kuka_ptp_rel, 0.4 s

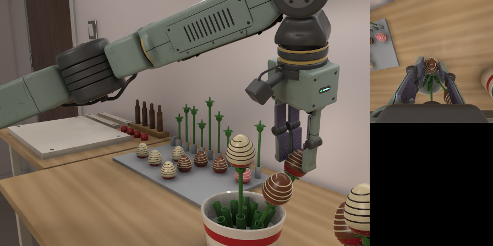R joints 31 111 87 38 96 110 127, 698 -483 180, 24 13 -96, -20 -96 -18, 32. Torso joints 612. Base. Camera 241 -784 358, 60 76 -24, 78 -62 -1

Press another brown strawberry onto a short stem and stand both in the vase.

PTP_REL {A1 -0.08, A2 -0.04, A3 0.00, A4 0.11, A5 -0.02, A6 -0.05, A7 -0.02}
GRIP(49.9)
